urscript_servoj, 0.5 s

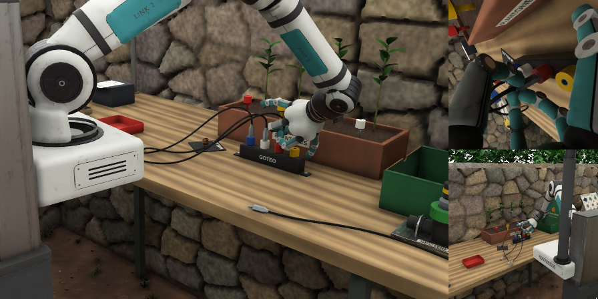R joints 21 48 89 56 70 107, 648 -14 86, 14 78 -61, -92 -13 -38, 9, tips 0 -10 131, 89 -29 145, -7 9 127, -15 -1 128, -90 -30 145. Torso joints 691. Base. Camera -331 -832 476, 65 69 -33, 73 -68 4
servoj([0.3637, 0.8345, 1.5545, 0.9808, 1.2178, 1.8736])
rq_move(241)
set_thumb([0.000, -0.010, 0.131])
set_index([0.089, -0.029, 0.145])
set_middle([-0.007, 0.009, 0.127])
set_ring([-0.015, -0.001, 0.128])
set_little([-0.090, -0.030, 0.145])
set_torso([0.691])
set_base([0.000, 0.000, 0.0000])

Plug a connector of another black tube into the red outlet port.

servoj([0.3617, 0.8676, 1.5449, 0.9755, 1.2137, 1.8761])
rq_move(233)
set_thumb([0.000, 0.016, 0.104])
set_index([0.090, -0.029, 0.145])
set_middle([-0.008, -0.012, 0.109])
set_ring([0.009, -0.013, 0.108])
set_little([-0.089, -0.030, 0.145])
set_torso([0.689])
set_base([0.000, 0.000, 0.0001])
